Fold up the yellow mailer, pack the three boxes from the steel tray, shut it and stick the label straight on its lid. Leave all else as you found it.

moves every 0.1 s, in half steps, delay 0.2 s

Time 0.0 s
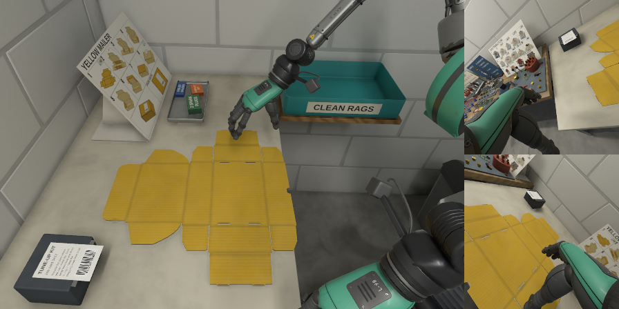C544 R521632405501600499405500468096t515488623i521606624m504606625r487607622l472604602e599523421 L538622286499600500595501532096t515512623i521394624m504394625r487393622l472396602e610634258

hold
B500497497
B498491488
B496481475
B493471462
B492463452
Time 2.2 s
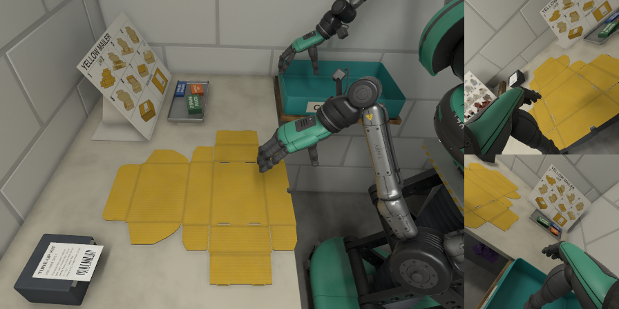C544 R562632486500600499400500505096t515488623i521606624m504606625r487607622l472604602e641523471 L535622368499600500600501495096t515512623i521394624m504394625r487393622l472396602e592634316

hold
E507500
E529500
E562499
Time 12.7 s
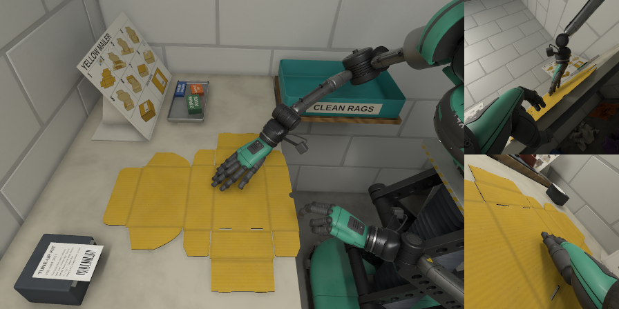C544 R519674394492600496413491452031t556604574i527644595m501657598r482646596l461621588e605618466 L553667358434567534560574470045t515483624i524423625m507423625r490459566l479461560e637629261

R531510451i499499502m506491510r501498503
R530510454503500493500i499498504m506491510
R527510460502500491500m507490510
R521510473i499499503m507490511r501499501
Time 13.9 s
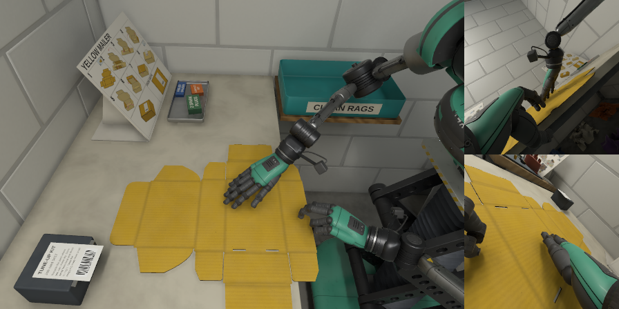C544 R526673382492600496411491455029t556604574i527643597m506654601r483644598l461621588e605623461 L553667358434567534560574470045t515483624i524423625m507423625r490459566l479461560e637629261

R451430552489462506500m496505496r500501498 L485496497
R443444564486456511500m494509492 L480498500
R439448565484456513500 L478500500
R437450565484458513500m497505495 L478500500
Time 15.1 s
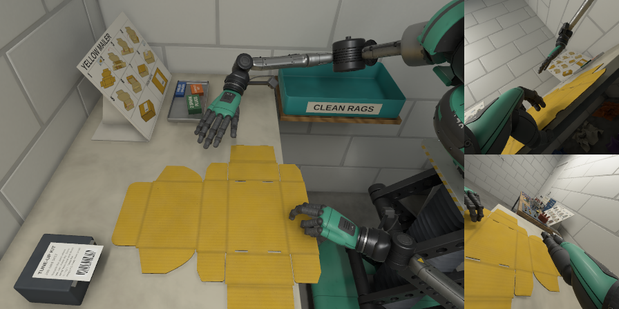C544 R497643411487593465468463413029t556604574i527644597m504652605r483644597l461621587e589607463 L547667357433567533560574471045t515483624i524423625m507423625r490459566l479461560e635630262

hold
Rt503498501i500498502l499500500
Rt518481512i499490511m500499501r500492508
Rt521452530i499482517m501486510r502450524l502480513
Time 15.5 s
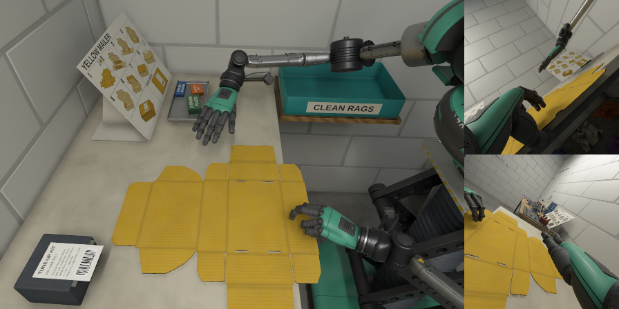C544 R497643411487593465469462413028t556604574i527643597m504650606r483644597l461621588e589607463 L547667357433567533560574471045t515483624i524423625m507423625r490459566l479461560e635630262

Rt500424545i498473521m502466518r505408504l511439512
Rt457409540i498474517m502462515r507408465l518421483
Rt442427522i498481510m501474508r506445451l514441460
Rt458458505i499488505m500487502r503485463l510477463
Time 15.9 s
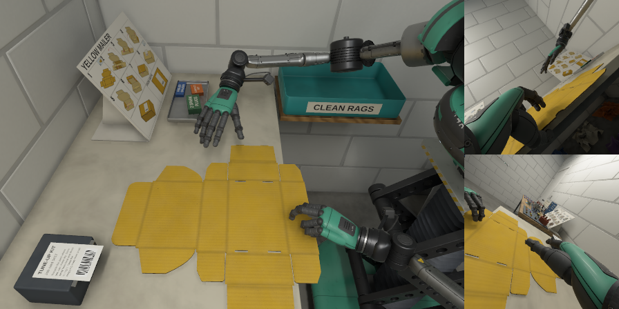C544 R497643411487593465469463413061t572548611i525622616m506627621r486572616l467580604e589607463 L547667357433567533560574471045t515483624i524423625m507423625r490459566l479461560e635630262

Rt482480497l505498482
Rt491492498i500498501r500500494l502500494
Rt493496499l501500496
hold
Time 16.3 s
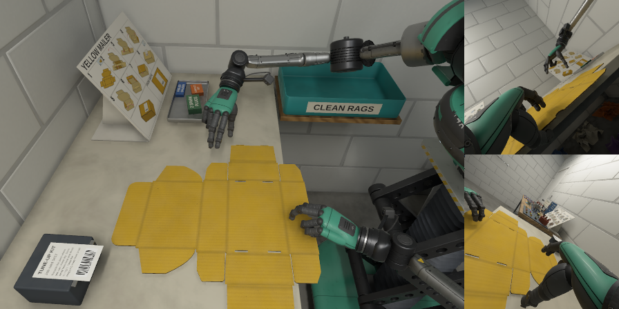C544 R497643411487593465469463413096t521490624i524606624m506607625r490540568l478539562e589607463 L547667357433567533560574471045t515483624i524423625m507423625r490459566l479461560e635630262

Rt498501500i500496501m500498500 L500498500
R500504500496500501500t499506501i500490501m500493500 L500486500500498502500
R498508502491500504500t500512501i500486501m500488500 L502466500501500504500
R496514503487500505500t500514501i500487500m500488500 L504452499503500506500
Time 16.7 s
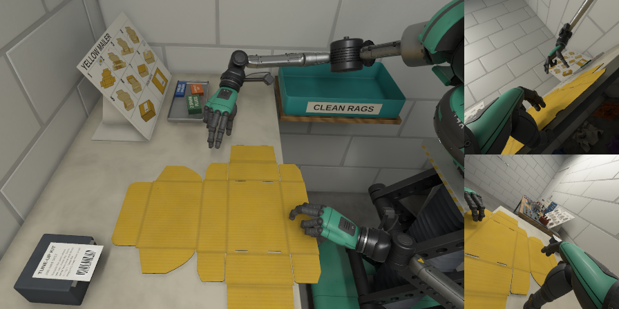C544 R497643411487593465469462413096t515488623i524603625m506606625r490540566l479539559e590607463 L547666357433567533560574471045t515483624i524423625m507423625r490459566l479461560e635630262

R496514503485500505500i500488500m500488500 L504450497503500506500
R498514500485500505500i500490500m500488500 L504450497503500506500
R498514500485500507500t500503498i500495500m500489500 L502450498503500506500
R496514503485500507500t500508500i500497500m500495500 L504448499503500506500
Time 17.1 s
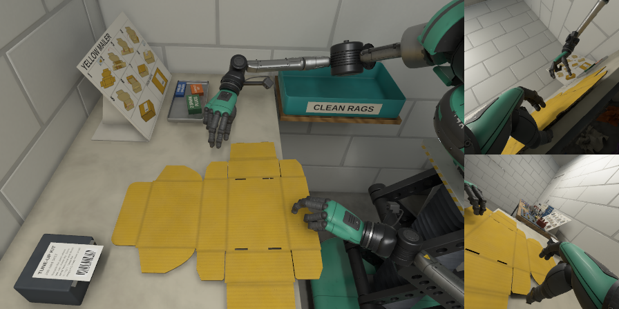C544 R496645411485589456470454417070t515504625i524587625m506591625r490540566l479539559e590610461 L548658356431564533558577472045t515483624i524423625m507423625r490459566l479461560e636628260

R496514501485500505500t500505500m500497500 L504450499503500507500
R498514500485500505500t500505500 L504454499
R498516500485500505500t500501500i500499500 L502462498501500506500
R496520501485500505500t500508499i500495499m500495499r500500498l500501499 L500476500
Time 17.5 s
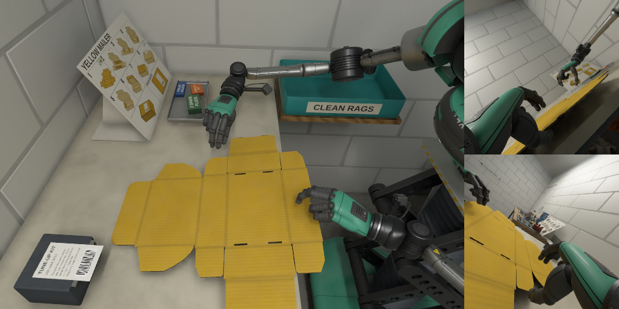C544 R495648411481583447472444422058t515509625i524582625m506583625r490540566l479539559e590613458 L549647356428560535554580474045t515483624i524423625m507423625r490459566l479461560e636626258

R496526501487500505500t500501500i500499500m500499500r500500499l500501500 L500490500
R498532498491500504500i500501500
R500540498t500498500m500502500r500500501
R501538496498500500500
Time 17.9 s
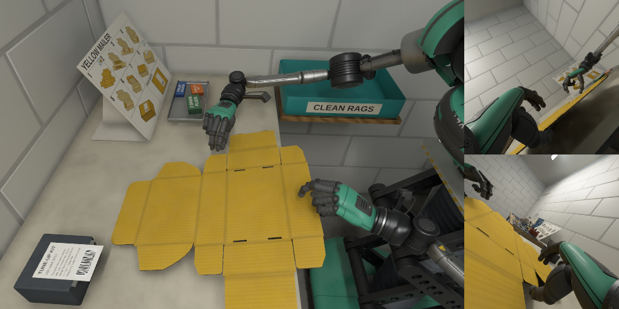C544 R494652411478576439474436428051t515513624i524580625m506580625r490540565l478539559e589616454 L549643356427559535553581474045t515483624i524423625m507423625r490459566l479461560e636626258

R501532496
R500520480
R499510455
R500502435
